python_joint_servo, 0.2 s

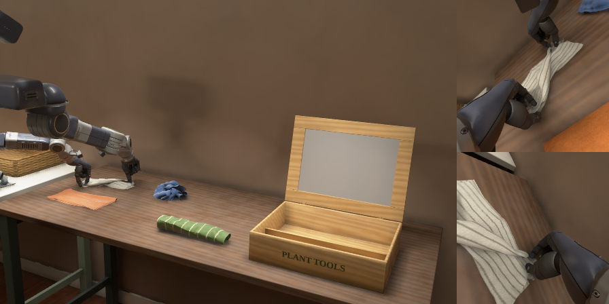R joints -4 68 -78 23 66 -36 -6, 712 -15 837, 8 -12 -99, 84 54 0, 3, tips 14 33 125, 16 59 126, 6 43 75, -10 40 66, -22 40 59. L joints 41 55 -93 83 28 -57 50, 567 137 837, 0 0 -100, -100 9 0, 6, tips 15 -31 125, 16 -60 126, 7 -44 75, -10 -41 66, -21 -39 60. Torso joints 621. Base. Camera -971 -1387 1538, 86 44 -25, 46 -89 2
right.servo_j([-0.063, 1.180, -1.364, 0.397, 1.146, -0.633, -0.107])
right.gripper.move(0.003)
right.move_thumb(0.014, 0.033, 0.125)
right.move_index(0.016, 0.059, 0.126)
right.move_middle(0.006, 0.043, 0.075)
right.move_ring(-0.010, 0.040, 0.066)
right.move_little(-0.022, 0.040, 0.059)
left.servo_j([0.710, 0.959, -1.624, 1.443, 0.487, -0.987, 0.872])
left.gripper.move(0.006)
left.move_thumb(0.015, -0.031, 0.125)
left.move_index(0.016, -0.060, 0.126)
left.move_middle(0.007, -0.044, 0.075)
left.move_ring(-0.010, -0.041, 0.066)
left.move_little(-0.021, -0.039, 0.060)
torso.move(0.621)
base.move(0.000, 0.000, 0.000)

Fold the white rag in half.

right.servo_j([-0.040, 1.172, -1.374, 0.431, 1.130, -0.634, -0.085])
right.gripper.move(0.000)
right.move_thumb(0.015, 0.040, 0.125)
right.move_index(0.016, 0.053, 0.126)
right.move_middle(0.005, 0.044, 0.074)
right.move_ring(-0.010, 0.041, 0.066)
right.move_little(-0.021, 0.040, 0.058)
left.servo_j([0.709, 0.960, -1.623, 1.441, 0.489, -0.987, 0.871])
left.gripper.move(0.000)
left.move_thumb(0.015, -0.036, 0.125)
left.move_index(0.017, -0.053, 0.126)
left.move_ring(-0.010, -0.041, 0.065)
left.move_little(-0.022, -0.039, 0.059)
